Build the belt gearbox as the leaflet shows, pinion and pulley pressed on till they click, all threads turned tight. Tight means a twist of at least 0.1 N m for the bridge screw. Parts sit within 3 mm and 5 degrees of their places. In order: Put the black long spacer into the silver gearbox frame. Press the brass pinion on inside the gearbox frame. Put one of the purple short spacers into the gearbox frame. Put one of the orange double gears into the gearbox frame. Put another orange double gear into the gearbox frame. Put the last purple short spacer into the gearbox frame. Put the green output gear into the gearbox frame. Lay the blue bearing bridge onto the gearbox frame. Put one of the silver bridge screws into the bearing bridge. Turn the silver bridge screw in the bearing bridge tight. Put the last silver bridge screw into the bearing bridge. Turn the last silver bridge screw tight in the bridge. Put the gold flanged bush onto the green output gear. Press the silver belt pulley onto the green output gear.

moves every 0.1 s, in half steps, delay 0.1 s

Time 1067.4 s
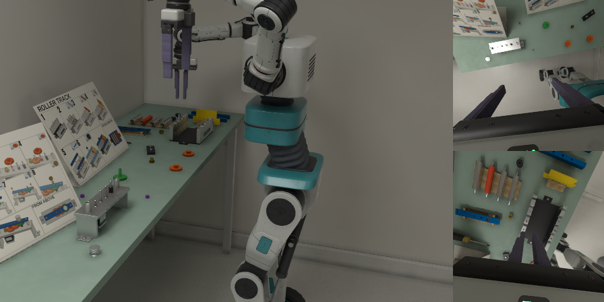C520 R455643802500600500600500494020e527568822 L469579618500600500527500596128e532530581

hold
hold
hold
Le494508493
hold
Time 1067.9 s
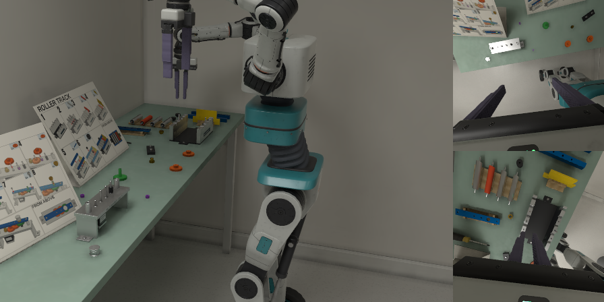C520 R455642802500600500600500494020e528568822 L469578618500600500527500596128e532529581

hold
hold
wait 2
Le492506493
hold
hold
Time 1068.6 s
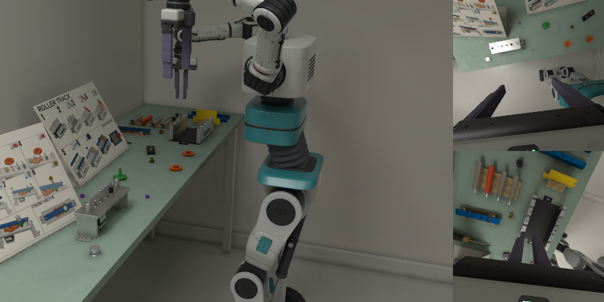C520 R455642802500600500600500494020e527568822 L469578618500600500527500596128e531531580

hold
hold
Le495506496
hold
Le493508495
